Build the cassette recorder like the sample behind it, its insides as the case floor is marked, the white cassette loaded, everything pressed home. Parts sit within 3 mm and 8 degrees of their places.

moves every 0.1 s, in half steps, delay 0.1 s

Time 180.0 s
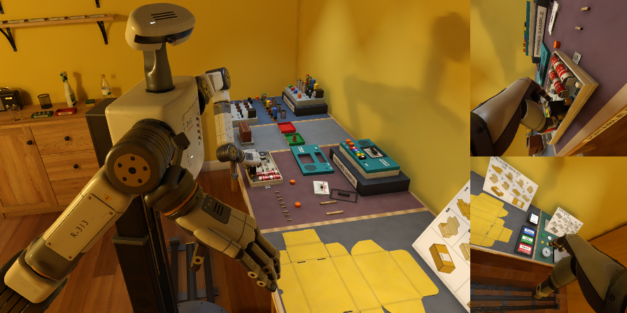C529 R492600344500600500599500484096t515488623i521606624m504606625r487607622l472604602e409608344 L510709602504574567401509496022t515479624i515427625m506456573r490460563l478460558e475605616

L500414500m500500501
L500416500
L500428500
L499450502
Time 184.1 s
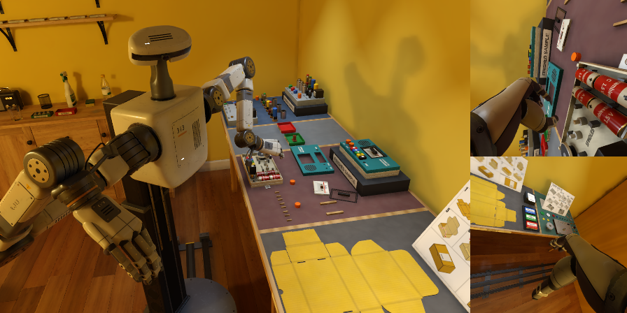C529 R444617368500600500589500455096t515488623i521606624m504606625r487607622l472604602e364625394 L538701610524574563404509525022t515479624i515427625m506457574r490460566l478461559e502601637

hold
hold
hold
Lt500501500i500499500m500500501
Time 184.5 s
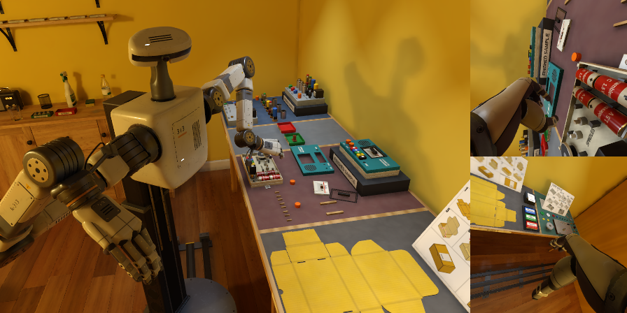C529 R444617368500600500589500455096t515488623i521606624m504606625r487607622l472604602e364625394 L538701610524574563404509525022t515479624i515427625m506457574r490460566l478461559e502601637

Lt500508502i501490502m499499512
Lt500519502i504479502m498489532
Lt500527499i507473499m499460546
Lt500524497i506479497m501441536
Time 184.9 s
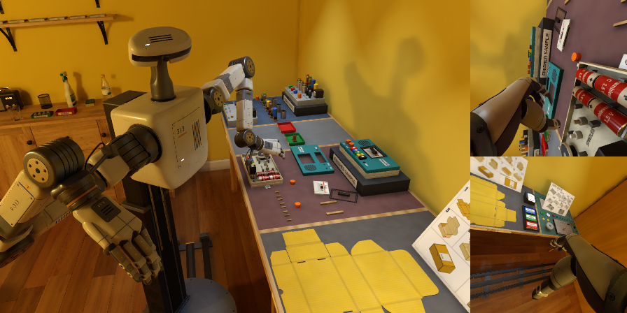C529 R444617368500600500589500455096t515488623i521606624m504606625r487607622l472604602e364625394 L538701610524574563404509525046t515492626i518410628m505452599r490460566l478461559e502601637

Li505488497m502455516
Lm502474502
hold
hold
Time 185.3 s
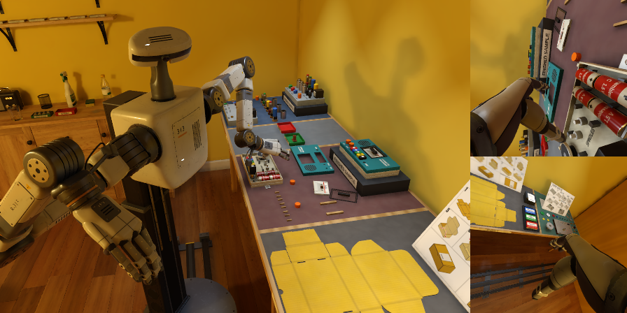C529 R444617368500600500589500455096t515488623i521606624m504606625r487607622l472604602e364625394 L538701610524574563404509525096t515512623i524394624m506397626r490460566l478461559e502601637

hold
L509502494497500501500t500489501i500512501m500511499
L520504484492498502500t500485501
L540508469482498505500t500486501i500513500m500512500
L558514457476496508500t500498500i500501500m500502500
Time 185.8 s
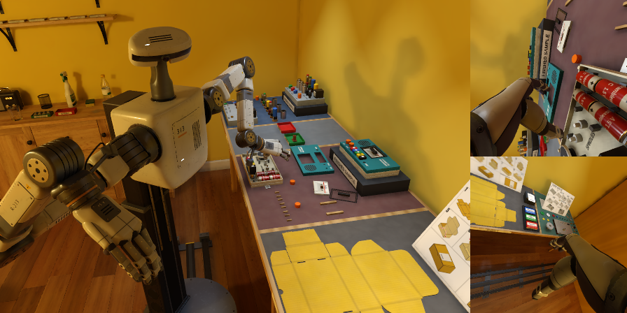C529 R444617368500600500589500455096t515488623i521606624m504606625r487607622l472604602e364625394 L539702608523576561404509525083t515502624i524404626m506403625r490460566l478461559e502601637

L579518442468496512500t500492500i500505500m500506500r500500499l501500499
L593522432461494512500t500497500i500502500m500501500r500500501l501500500
L598522428458496513500t501491500i500506500m500504500r500500499l500500499
L601524428458496513500t500501500i500501500m500501500r500500501l500500501
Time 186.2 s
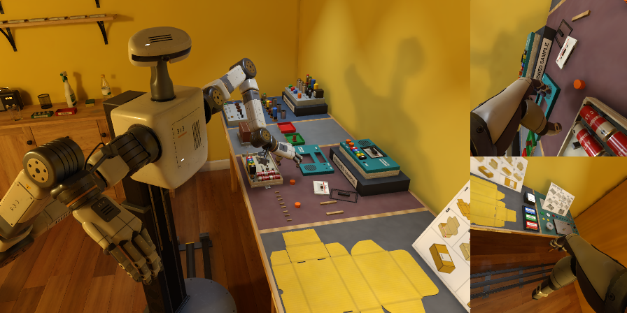C529 R444617368500600500589500455096t515488623i521606624m504606625r487607622l472604602e364625394 L554706597515588545402507520068t515493625i524410625m506410625r490460565l479461559e504605636

L600522430458496513500m500502500
L597522430459496511500
L587520435462498511500
L572518447468498508500
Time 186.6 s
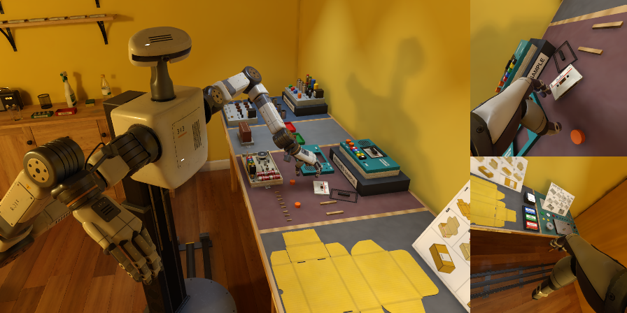C529 R444617368500600500589500455096t515488623i521606624m504606625r487607622l472604602e364625394 L571710583506598521401503516067t515493625i524412625m506411625r490460566l479461560e509615633

L550512464479498506500
L532508478486498503500
L514504490
hold
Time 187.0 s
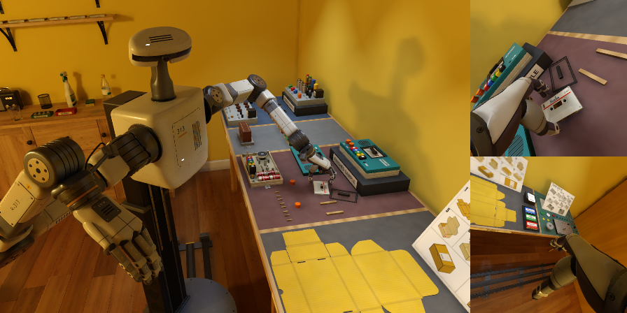C529 R444617368500600500589500455096t515488623i521606624m504606625r487607622l472604602e364625394 L584714573500600502401500514068t515494625i524412625m506411625r490460566l479461560e514622630

hold
hold
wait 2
L499500502
hold
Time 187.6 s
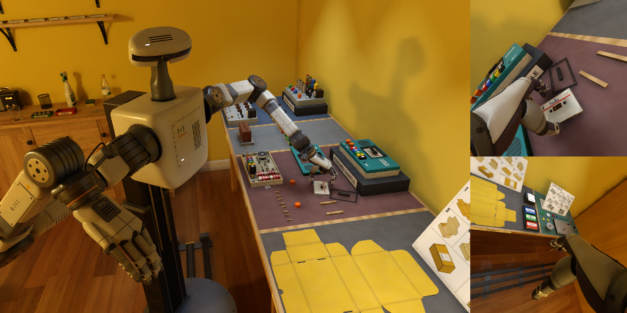C529 R444617368500600500589500455096t515488623i521606624m504606625r487607622l472604602e364625394 L585714572500600500401500514068t515494625i524412625m506411625r490460566l479461560e514622629

hold
hold
L500504500
L500506500
L498512499
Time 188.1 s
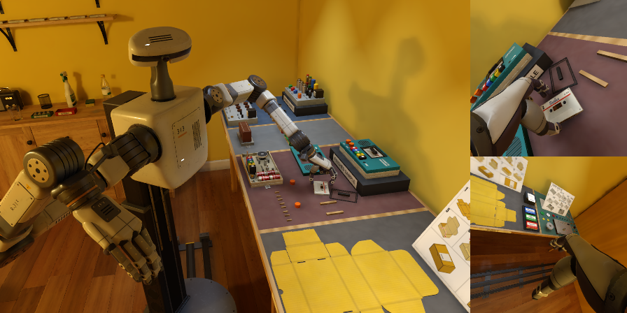C529 R444617368500600500589500455096t515488623i521606624m504606625r487607622l472604602e364625394 L585714572501600500401500514068t515494625i524412625m506411625r490460566l479461560e514622629

L500516500
L500520500499500502500
L500518500
L498514499
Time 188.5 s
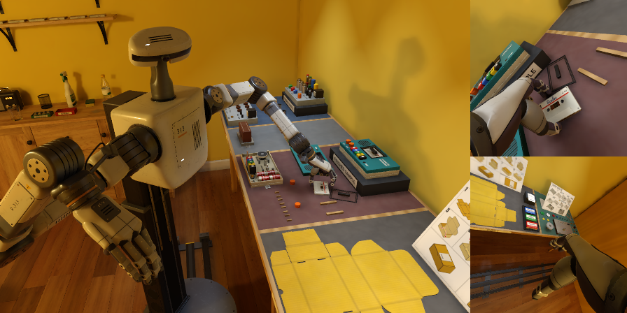C529 R444617368500600500589500455096t515488623i521606624m504606625r487607622l472604602e364625394 L585718572500600500401500514068t515494625i524412625m506411625r490460566l479461560e515624629

L498510499t500496500i500505500m500505500
Li500505500
L500508500i500505500m500505500
Lt500501500i500501500m500499500
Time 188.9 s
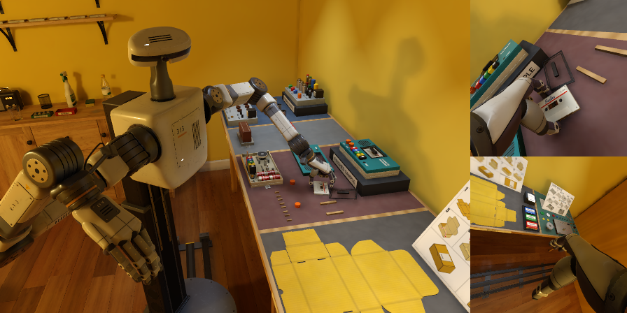C529 R444617368500600500589500455096t515488623i521606624m504606625r487607622l472604602e364625394 L585719572500600500401500514062t515492625i524415625m506415625r490460566l479461560e515625628

Lt500495500i500502500m500502500r500500499l500500499
Lt501489500i500504500m500504500r500500497l500500497
Lt501484499i499506500m500507499l501500497
L500500500t501486499i499507500r500500497
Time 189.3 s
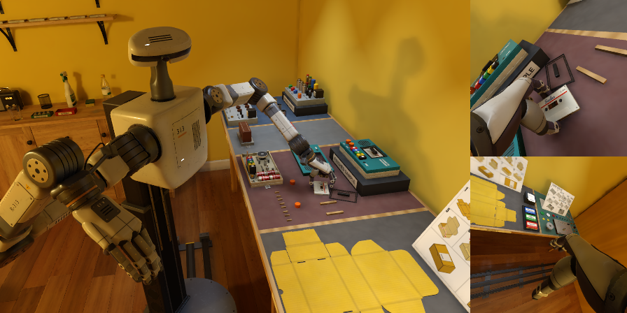C529 R444617368500600500589500455096t515488623i521606624m504606625r487607622l472604602e364625394 L585719572500600500401500514061t515491625i524416625m506416625r490460565l478461559e515625628

L500496500t501485499i499508500m500508499r500500497l501499498
L500490500l500500498
L500484500r500500497l500500498
L498478503l500500498
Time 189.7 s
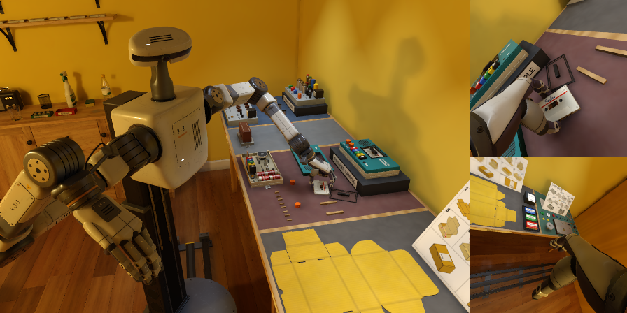C529 R444617368500600500589500455096t515488623i521606624m504606625r487607622l472604602e364625394 L585718572500600500401500514059t515490625i523416626m507416625r490460561l479460555e515624629

L490476508r500499497l500499498
L477476521500498500500
L458480534500494500500r500499498l500499498
L437480552500490500500
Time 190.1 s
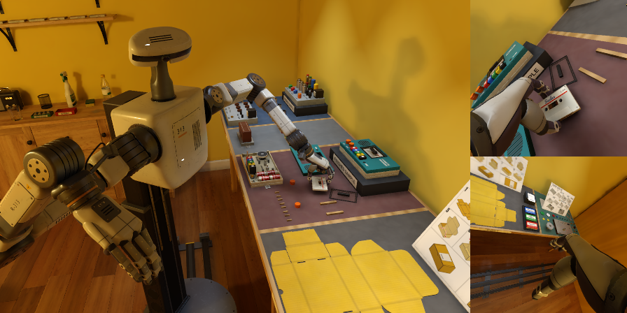C529 R444617368500600500589500455096t515488623i521606624m504606625r487607622l472604602e364625394 L583714574500600500401500514059t515490625i523416626m507416625r490459558l478459553e513620631

L419482564501488498500
L408484573501488498500t500485498r500499499l500499499
L403486577500488500500e445424521
L406484577500488500500e443426517
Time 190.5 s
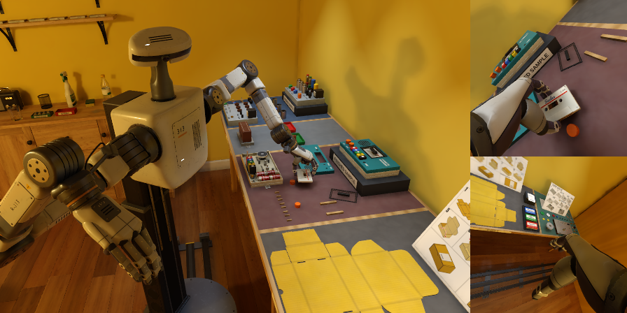C529 R444617368500600500589500455096t515488623i521606624m504606625r487607622l472604602e364625394 L565710588501600500400501505059t515490624i523416626m507416625r490458557l478458551e505606636

L405484578498486499500r499499499
L403486577500486500500
L406486577500486500500
L407486575500486500500
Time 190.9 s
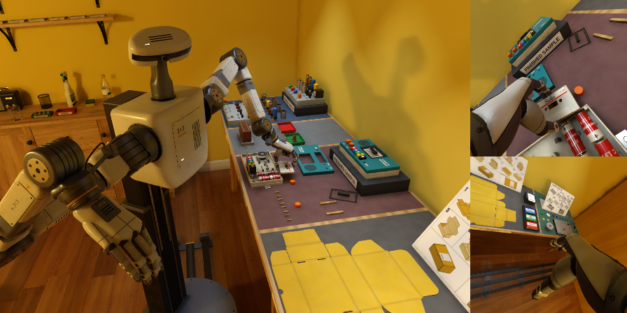C529 R444617368500600500589500455096t515488623i521606624m504606625r487607622l472604602e364625394 L546707603502600500400502496059t515490624i523416626m507416625r490457556l478458551e493592638

L412488571500488500500
L427492559500490500500
L446498545500492500500
L468506527
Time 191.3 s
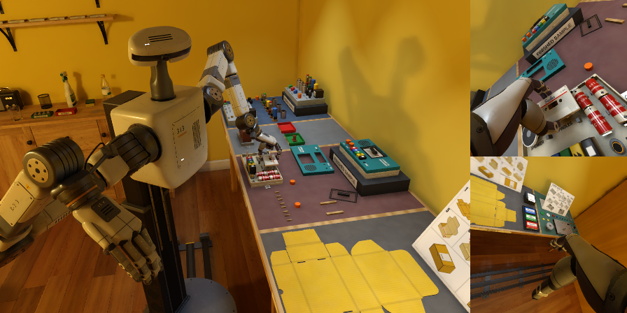C529 R444617368500600500589500455096t515488623i521606624m504606625r487607622l472604602e364625394 L531705616503600500401503488059t515490624i523416626m507416625r489457556l478458551e479584639

L483510515500498500500
L494512506
L499510502
L500508500
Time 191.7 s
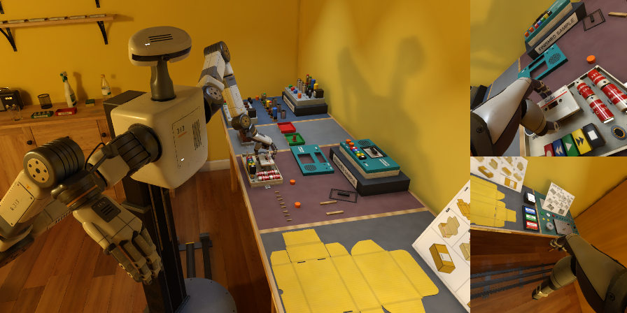C529 R444617368500600500589500455096t515488623i521606624m504606625r487607622l472604602e364625394 L526707619503600500401503486059t515490624i523416626m507416625r489457556l478458551e475584640

hold
L500502500
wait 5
L501500498
hold
hold
hold
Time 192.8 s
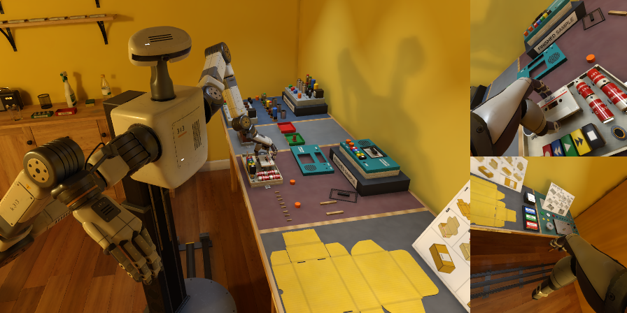C529 R444617368500600500589500455096t515488623i521606624m504606625r487607622l472604602e364625394 L527707619503600500401503486059t515490624i523416626m507416625r489457556l478458551e476585640

hold
L500500500499500497500
L500502500
L499506502498500496500
L500508500
L500510500
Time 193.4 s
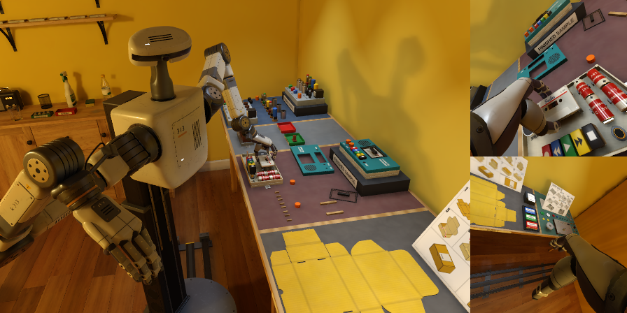C529 R444617368500600500589500455096t515488623i521606624m504606625r487607622l472604602e364625394 L527708619504600500401504486059t515490624i523416626m507416625r489457556l478458551e476586641

L500512500
L500512500
L500512500
L500514500
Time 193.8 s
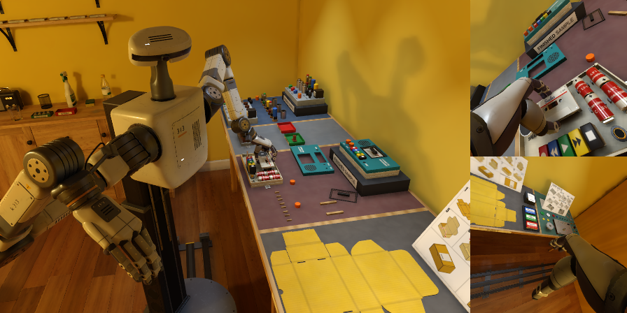C529 R444617368500600500589500455096t515488623i521606624m504606625r487607622l472604602e364625394 L527710619505600499401505486059t515490624i523416626m507416625r489457556l478458551e476589641

R500500500 L500514500
hold
L500508500
L500506500
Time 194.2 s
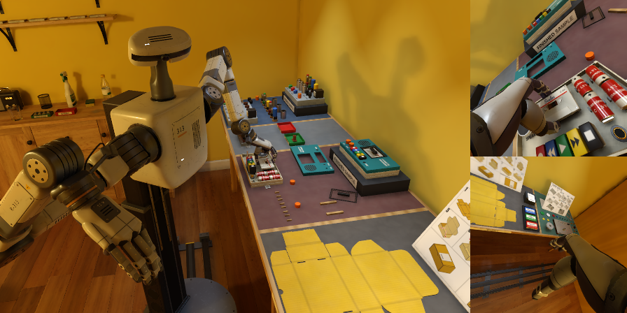C529 R444617368500600500589500455096t515488623i521606624m504606625r487607622l472604602e364625394 L527712619505600499401505486059t514490624i523416626m507416625r489457556l478458551e477590641

hold
L500500500
hold
Lt502485499i500507499m499508499
hold
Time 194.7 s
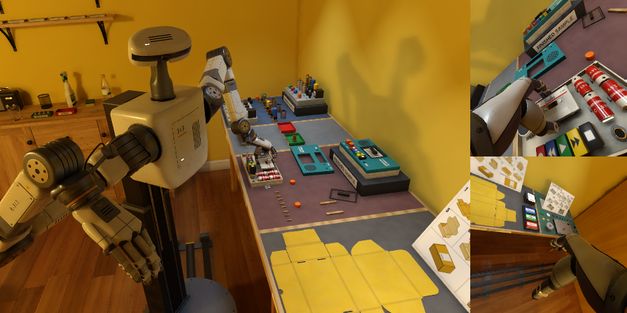C529 R444617368500600500589500455096t515488623i521606624m504606625r487607622l472604602e364625394 L527712619505600499401505486059t514490624i523416626m507416625r489457556l478458551e477590641

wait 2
Lt501492500i500504500m500504500
Lt500499500i500501500m500501500
Lt500502500i500498500m500498500
L500502500t500503500i500496500m500496500
Lm500497500
Lt500502500m500499500r500500501
Lr500502503l500500503
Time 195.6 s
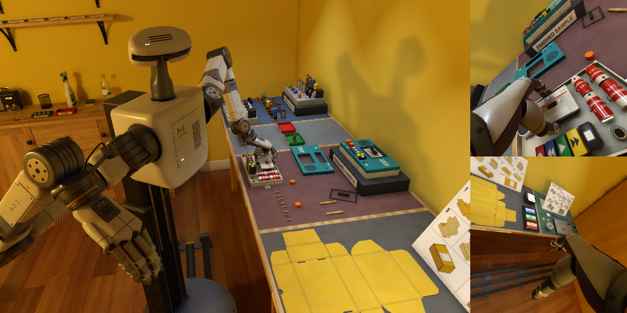C529 R444617368500600500589500455096t515488623i521606624m504606625r487607622l472604602e364625394 L526712619505600499401505486066t514494624i524412625m506412625r489457556l478458551e478590641

Lt501500500r500502506l501502505
L500498500i500501500r500501504l501503506
L500496500l500501503
L500490500r500500502l500500502
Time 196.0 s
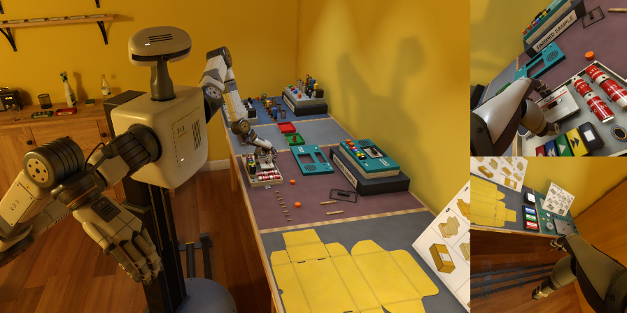C529 R444617368500600500589500455096t515488623i521606624m504606625r487607622l472604602e364625394 L527712619505600499401505486066t515494624i524412625m506413625r490459561l478460557e478590641

L500484500l500500502
L503476499r500500502
L503470499500502500500r500500502
L511472498500510500500t500510500i500490500m500490500r500500502l501500501
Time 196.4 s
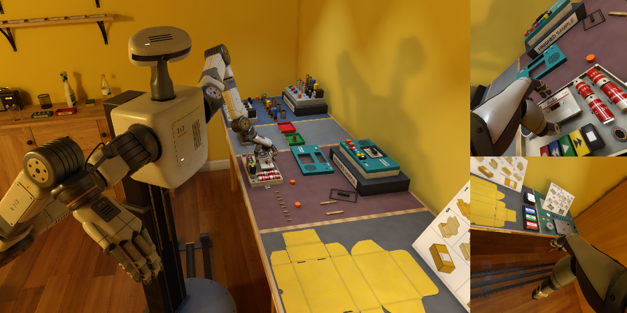C529 R444617368500600500589500455096t515488623i521606624m504606625r487607622l472604602e364625394 L527708619505600499401505486066t515494624i524413625m506413625r490459563l478460559e476588641

L527478496500522500500t500513500i500488500m500487500
L548488493499536502500i500489500r500500502l501501501
L566498491499552502500
L574506489500558500500
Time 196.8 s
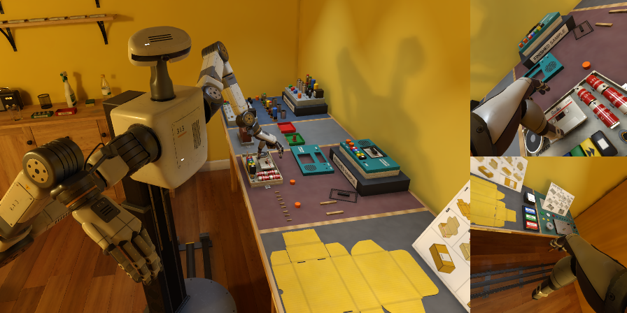C529 R444617368500600500589500455096t515488623i521606624m504606625r487607622l472604602e364625394 L533704618504600498400504505091t515507624i524400625m506400625r490459566l479461560e473585640

L573510491502556501500
L565510493502552501500
L566512491502554501500e494592513
L578514487502564501500e537590506
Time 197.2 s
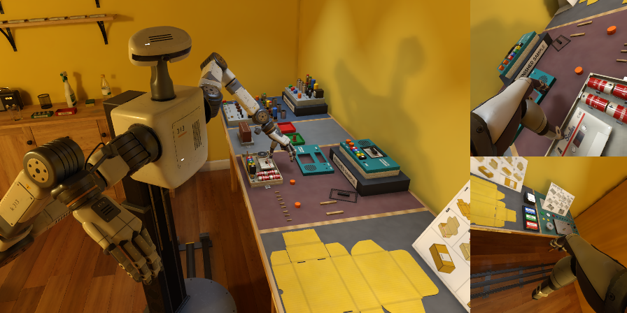C529 R444617368500600500589500455096t515488623i521606624m504606625r487607622l472604602e364625394 L546706617502600498408503538092t515507624i524399625m506400625r490459566l479461560e470598643

Re500502500 L590514483502572501500e580576496
L596514482502574501500
L595512484502574501500
L591512486502574501500e665498447
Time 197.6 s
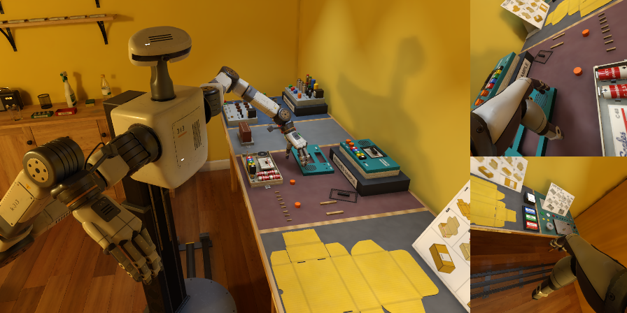C529 R444617368500600500589500455096t515488623i521606624m504606625r487607622l472604602e364625394 L565709613500600498440502580092t515507624i524399625m506400625r490459566l479461560e484614643

L587510488503568499500e666486428
Re502500501 L575510488503558499500e638500426
L557510490503546499500e595520436
L534510492501530498500e558522457
